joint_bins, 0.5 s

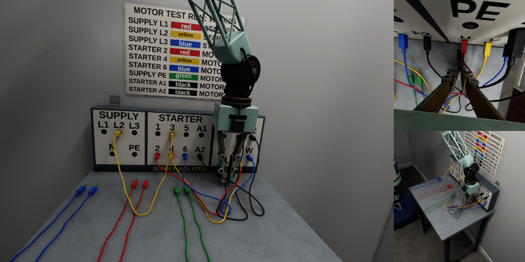R joints 38 59 81 3 39 -61, 770 -556 39, 3 1 -100, 36 -93 0, 12. Torso joints 201. Base. Camera 155 -617 337, 93 27 -24, 29 -95 7

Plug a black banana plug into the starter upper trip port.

128 130 129 128 125 139 17 128 128 128 128
